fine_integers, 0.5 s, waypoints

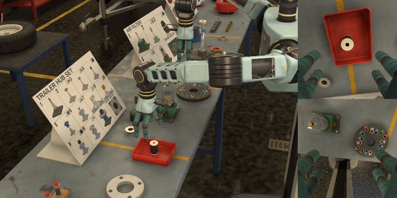R 420 -104 242, 0 0 -100, -8 -100 0, 90, tips 19 -53 131, 19 53 131, -19 53 131, -19 -53 131. L 533 252 111, 0 0 -100, 36 93 0, 90, tips 18 53 131, 19 -53 131, -19 -52 131, -19 52 131. Base. Camera 340 1418 904, 14 -86 -50, -99 -14 -4
42020,-10411,24175,31377,-1230,20,8972,1892,-5298,13088,1857,5293,13128,-1857,5313,13132,-1857,-5345,13110,53305,25204,11145,5792,30840,2,8957,1836,5314,13097,1857,-5263,13094,-1857,-5226,13100,-1857,5215,13094,0,0,0

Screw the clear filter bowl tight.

42060,-10426,24128,31375,-1229,32,9008,1897,-5294,13093,1857,5328,13123,-1857,5369,13091,-1857,-5393,13128,49561,26705,20635,5808,30900,13,9005,1840,5343,13093,1857,-5323,13084,-1857,-5287,13090,-1857,5275,13085,-16,3,0
